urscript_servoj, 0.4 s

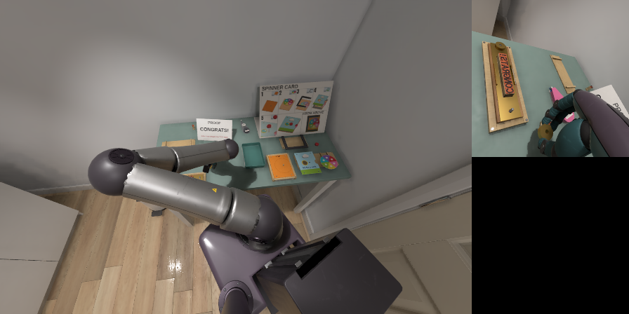R joints -47 64 -69 134 123 70 -118, 428 -4 90, 0 0 -100, 94 34 0, 18, tips 15 28 124, 24 61 126, 6 60 126, -10 41 57, -21 40 52. Torso joints 716. Base. Head -32 56. Camera 3 116 790, 47 -30 -83, -53 -85 0
servoj([-0.8274, 1.1137, -1.2012, 2.3371, 2.1452, 1.2231, -2.0561])
rq_move(208)
set_thumb([0.015, 0.028, 0.124])
set_index([0.024, 0.061, 0.126])
set_middle([0.006, 0.060, 0.126])
set_ring([-0.010, 0.041, 0.057])
set_little([-0.021, 0.040, 0.052])
set_torso([0.716])
set_base([0.000, 0.000, 0.0000])
set_head([-0.5625, 0.9763])

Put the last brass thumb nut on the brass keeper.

servoj([-1.0728, 1.0814, -1.1756, 2.3609, 2.2234, 1.0559, -1.9171])
rq_move(248)
set_thumb([0.016, 0.041, 0.121])
set_index([0.023, 0.054, 0.124])
set_middle([0.006, 0.053, 0.123])
set_ring([-0.011, 0.042, 0.056])
set_little([-0.021, 0.041, 0.051])
set_base([0.000, 0.000, -0.0003])
